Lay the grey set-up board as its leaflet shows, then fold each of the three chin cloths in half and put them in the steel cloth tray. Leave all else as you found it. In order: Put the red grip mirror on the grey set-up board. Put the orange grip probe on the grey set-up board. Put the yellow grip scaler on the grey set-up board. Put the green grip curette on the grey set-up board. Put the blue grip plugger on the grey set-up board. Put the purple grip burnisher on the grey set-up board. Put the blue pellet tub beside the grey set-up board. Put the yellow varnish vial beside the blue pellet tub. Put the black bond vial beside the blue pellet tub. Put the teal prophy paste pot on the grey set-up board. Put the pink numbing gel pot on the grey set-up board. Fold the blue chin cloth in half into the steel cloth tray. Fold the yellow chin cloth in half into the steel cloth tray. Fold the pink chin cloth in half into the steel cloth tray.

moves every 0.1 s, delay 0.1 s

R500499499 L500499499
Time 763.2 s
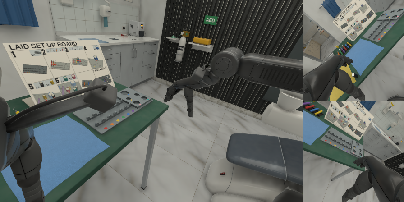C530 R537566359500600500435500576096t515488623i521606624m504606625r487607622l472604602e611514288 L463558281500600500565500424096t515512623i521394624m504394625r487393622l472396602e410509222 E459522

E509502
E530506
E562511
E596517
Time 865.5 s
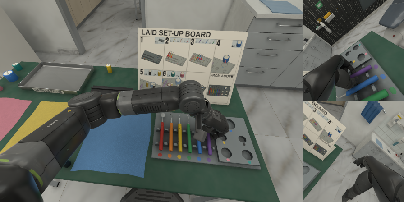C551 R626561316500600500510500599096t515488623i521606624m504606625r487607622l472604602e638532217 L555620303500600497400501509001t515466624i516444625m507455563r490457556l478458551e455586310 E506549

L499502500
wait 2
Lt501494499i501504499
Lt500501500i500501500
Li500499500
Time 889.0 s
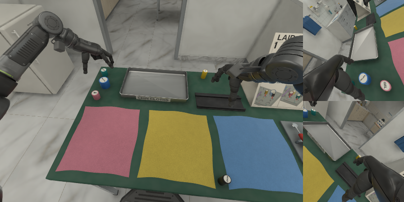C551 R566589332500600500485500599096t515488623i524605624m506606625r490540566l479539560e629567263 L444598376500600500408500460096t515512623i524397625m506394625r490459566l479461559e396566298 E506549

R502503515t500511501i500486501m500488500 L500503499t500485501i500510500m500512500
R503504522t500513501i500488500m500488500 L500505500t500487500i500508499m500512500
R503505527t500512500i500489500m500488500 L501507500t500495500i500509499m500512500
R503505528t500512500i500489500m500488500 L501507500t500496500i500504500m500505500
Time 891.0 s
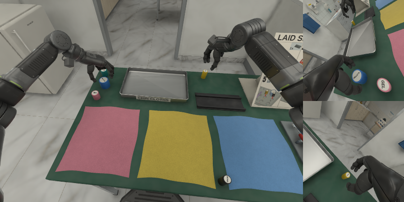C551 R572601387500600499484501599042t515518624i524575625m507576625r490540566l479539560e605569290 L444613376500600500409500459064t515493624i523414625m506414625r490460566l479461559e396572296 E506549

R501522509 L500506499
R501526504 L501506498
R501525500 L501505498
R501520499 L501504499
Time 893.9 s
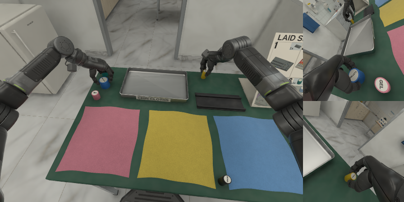C551 R573617391500600500484500599019t515526625i524560626m507562626r490540566l479539560e599575292 L444617376500600500409500459041t515483625i524427626m506427626r490460566l479461559e397574295 E506549

Rt501511497i499496498m499495498 Li499506499m500507498r500500497l501499497
Rr500500497l501501497 Lt501485497i499508499m500508498r500500497
Ri499495498r500500497 Lr500500497l501499498
Rt501510498l500500498 Lm500509498r500500497l500500498
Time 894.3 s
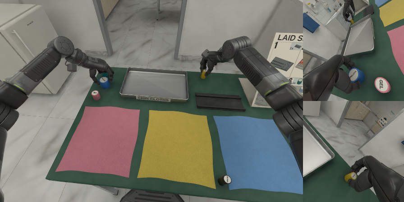C551 R573617391500600500484500599017t515529624i524561625m506561625r490540562l479539557e599575292 L444617376500600500409500459039t515481624i524427625m506427625r490460562l479460555e397574295 E506549

Rr500500497l500500498
Rt501511497l500500498 Lr500499497l500500498
R500498498t501512497r500501497l500501498 L500498499
R500496498m500494498l500501498 L500496499
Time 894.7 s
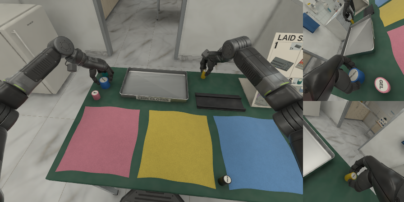C551 R573617391500600500484500599017t515529624i524560625m506561625r490540559l479540554e599575292 L445617376500600500409500459039t515481624i523428625m506427625r490460559l479460553e397574295 E506549

R501494499i499494499l500501498 L500493499m500508498r499499499l500499499
R501490499r499501499 L501490499
R500488499i499494498l500501499 L501489499
R500487499 L501487499r500498499
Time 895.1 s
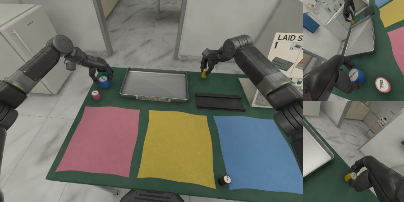C551 R573615391500600500484500599017t515529624i524561626m506561625r490541557l478541551e599574292 L444615376500600500409500459039t515481624i523428625m506427626r490459557l478459552e397574295 E506549

R501488499t501513496r500502499 L500488499
R501490499i499494498 L500489499
R500492499t502514496m500493497 L500491499
R500494499i498493498 L501493499
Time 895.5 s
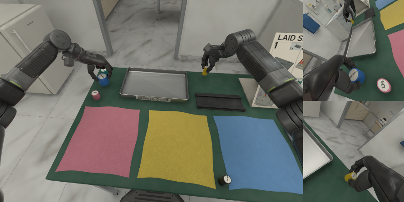C551 R573610391500600500484500599017t515529624i524560625m506561625r490543556l478542551e600572292 L444611376500600500409500459039t515481624i523428625m506427626r490457556l478458551e396572296 E506549

hold
hold
hold
R501494498 L501493498
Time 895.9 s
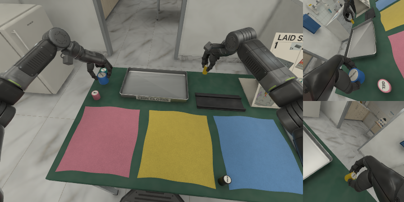C551 R573609391500600500484500599017t516529624i523561625m506561625r490543556l478542551e600572293 L444610376500600500409500459039t515481624i523428625m506427626r490457556l478458551e396572296 E506549

R501489496 L503487497
R502486487500498500500 L514483492e499493502
R504488476500495500500 L527484487e499494501
R506492466500493500500e528502479 L537488481
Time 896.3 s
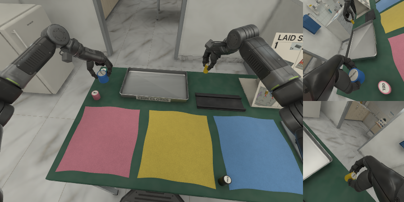C552 R573606389500600500483500599017t516529624i523561625m506561625r490543556l478542551e602571291 L447606374500600500409500459039t515481624i523428625m506427626r490457556l478458551e396570296 E506549

R506494461500492501500 L543491479
R506496459499492501500 L545493478
R506497460499492500500 L545493478
R506497460500492500500t500513496 L544494478
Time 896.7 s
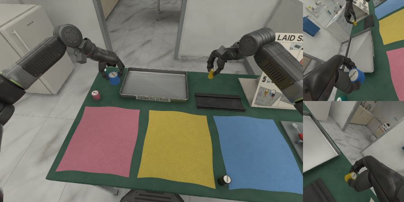C551 R575603374500600501473499596017t516529624i523561625m506561625r490543556l478542551e614572282 L463602367500600500409500459039t515481624i523428625m506427626r490457556l478458551e397570297 E506549

R505496460500491500500 L544495479500501499500
R505495459499491501500 L545497479500503499500
R505495460499492501500 L545498480500505500500
R505497460499492500500 L545499480500505500500
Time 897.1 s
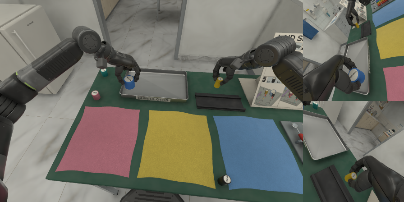C551 R577602358500600501461499592017t515529624i523560625m506561625r490543556l478542551e624573270 L481601358500600500408500461039t515481624i523428625m506427626r490457556l478458551e402572301 E506549

R505496460500492500500 L545499480500505500500e524500514
R505496460499491500500 L545500480500505500500
R506495460499491500500 L545499480500505500500
R508497462499491501500 L544499480500504499500
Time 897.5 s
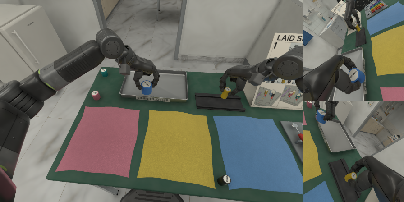C551 R579601342500600501451500587017t515529624i523560625m506561625r490543556l478542551e631571256 L500601350500600500405500468039t515481624i523428625m506427626r490457556l478458551e412572307 E506549

R513497465500491501500 L544499481500504499500
R521498470500490500500 L544500480500505500500
R527498474500489500500 L544500480500505500500
R531499476499489500500 L544499480500505500500
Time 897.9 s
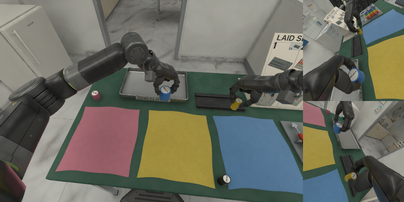C551 R585600328500600501440500580017t515529624i523560625m506561625r490543556l478542551e637565242 L519601343500600500403500474039t515481624i523428625m506427626r490457556l478458551e425574312 E506549

R532500477499488500500 L544499481500504499500
R532500477500488500500 L544499481501505499500e536497506
R531500477500488500500 L544499480501505499500
R531499477500489500500 L543499480500505500500
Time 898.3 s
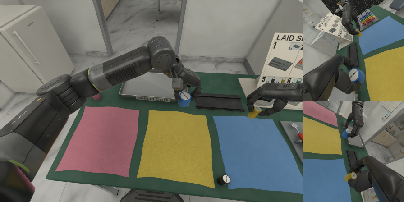C551 R598601318500600500427500568017t515529624i523560625m506561625r490543556l478542551e640556230 L538602335500600500402500481039t515481624i523428625m506427626r490457556l478458551e441573315 E506549

R531499477500489500500 L543499480500504500500
R532500477500488500500 L544499480500504500500
R531500477500488500500 L543499481500504499500e540489498
R527500480499490500500 L538499483501504499500t500485497e533480499
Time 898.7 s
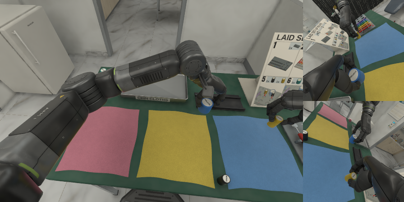C551 R611601309500600501417499556017t515529624i523560625m506561625r490543556l478542551e640548221 L557601327499600500401499487039t515481624i523428625m506427626r490457556l478458551e458572315 E506549

R522499483499492499500 L531499486501504499500e527475500
R514499488500494499500 L520499490e519479500
R509499492500496500500 L511499494e513488499
L504498497
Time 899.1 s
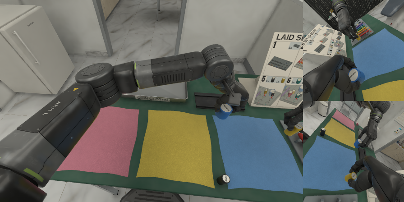C551 R621601302500600500411500545017t515529624i523560625m506561625r490543556l478542551e639544218 L570602321500600500400500492039t515481624i523428625m506427626r490457556l478458551e468563315 E506549

R500499499
hold
R499499500
L499499499500501500500
hold
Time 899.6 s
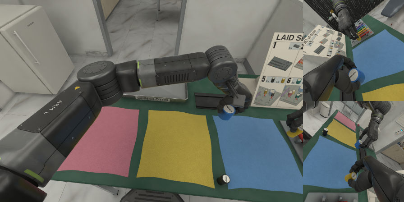C551 R622601301499600500410499544017t515529624i523560625m506561625r490543556l478542551e639544218 L572602320500600500400500492039t515481624i523428625m506427626r490457556l478458551e470562315 E506549

L499499499500500500500
R498498500 L499499500
hold
hold
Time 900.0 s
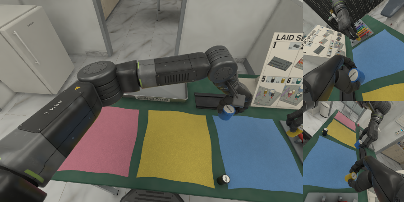C551 R622601301499600500410499544017t515529624i523560625m506561625r490543556l478542551e639544218 L572602320500600500400500493039t515481624i523428625m506427626r490457556l478458551e470562315 E506549

hold
B500499500
B500495500
B500489500
B500483500
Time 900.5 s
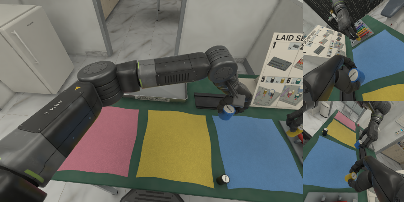C551 R622601301500600500410500544017t515529624i523560625m506561625r490543556l478542551e640544218 L572602320500600500400500493039t515481624i523428625m506427626r490457556l478458551e470562315 E506549

B500478500
B500473500
B500468500
B500463500
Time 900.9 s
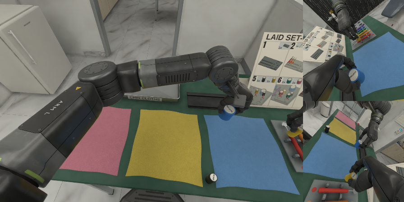C551 R623601301499600500410499544017t515529624i523560625m506561625r490543556l478542551e638544218 L572602320500600500400500493039t515481624i523428625m506427626r490457556l478458551e469562315 E506549

B500459501
B499454501
Lt502485498i499508498 B499450500
B500447500
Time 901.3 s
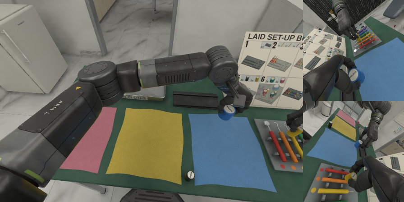C551 R622601301499600500410499544017t515529624i523560625m506561625r490543556l478542551e637544218 L572602320500600500400500493039t515481624i523428625m506427626r490457556l478458551e468562315 E506549

B500445500
B500443500
R498499500 B500441500
B500439500
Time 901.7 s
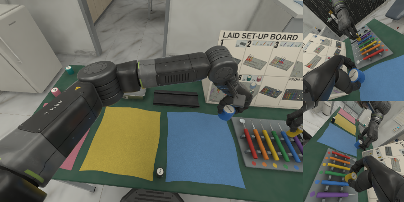C551 R622601301499600500410499544017t515529624i523560625m506561625r490543556l478542551e636544218 L572602320500600500400500493039t515482625i523428625m506428626r490457556l478458551e467562315 E506549

B499438501
B499439501
B499439500
B500440500
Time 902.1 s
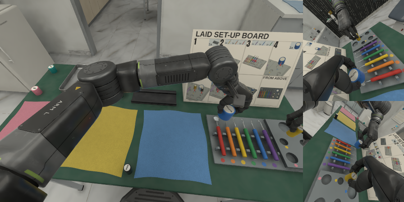C551 R622602301499600500410499544017t515529624i523560625m506561625r490543556l478542551e636544218 L572602320500600500400500493039t515482625i523428625m506428626r490457556l478458551e466562315 E506549

Rt502513497 B500441500
B500444500
B500446500
B500449500
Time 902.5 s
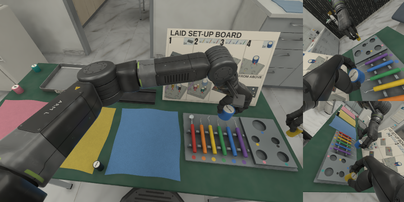C551 R622602301499600500410499544017t515529624i523560625m506561625r490543556l478542551e636544218 L572602320500600500400500493039t515482625i523428625m506428626r490457556l478458551e466562315 E506549

B500453500
B500456500
B500461501
B499465501
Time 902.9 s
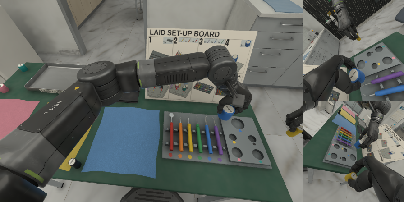C551 R622602301499600500410499544017t515529624i523560625m506561625r490543556l478542551e637544218 L571602320500600500400500493039t515482625i523428625m506428626r490457556l478458551e467562315 E506549

B499471500
B500476500
B500481500
R498498500500500499500 B500486500
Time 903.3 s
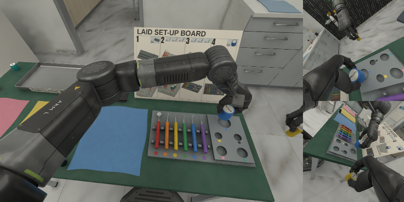C551 R621602301499600500410499544017t515529624i523560625m506561625r490543556l478542551e638544218 L571602320500600500400500493039t515482625i523428625m506428626r490457556l478458551e468562315 E506549

B500492500
hold
hold
L498500499
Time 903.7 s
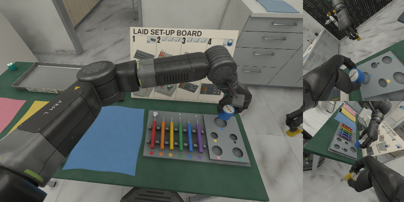C551 R622601301500600500410500544017t515529624i523560625m506561625r490543556l478542551e639544218 L571602320500600500400500493039t515482625i523428625m506428626r490457556l478458551e469562315 E506549

L500503499e504496500
L502508498t500484497e504495500
L502512499e503498499
L502514499e504502498
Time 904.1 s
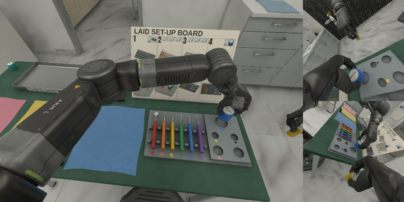C551 R622601301500600500410500544017t515529624i523560625m506561625r490543556l478542551e639544218 L572604320500600500400500493039t515482624i523428625m506428626r490457556l478458551e470561315 E506549

L501514499
L500512498
L499510499
L499506500
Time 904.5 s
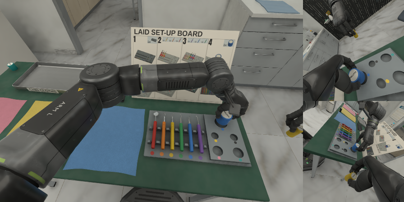C551 R622602301500600500410500544017t515529624i523560625m506561625r490543556l478542551e639544218 L573610320500600500400500493039t515482624i523428625m506428626r490457556l478458551e470563314 E506549

L499504500
hold
hold
hold
